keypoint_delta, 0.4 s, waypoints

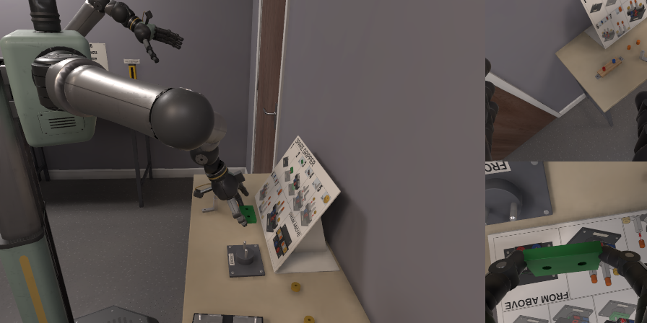R 14 529 815, 44 88 16, -11 -12 99, 65, tips 0 -45 145, 23 77 145, 0 37 146, -23 78 145. L -297 130 1353, 80 56 -21, -47 38 -80, 126, tips 0 76 145, 23 -74 147, 0 -74 147, -23 -74 147. Camera 657, 1 41 91, 100 -3 0

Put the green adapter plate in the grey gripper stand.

R493549439504494504507505476t500544486i500500500m500443471r500500500 L500500499
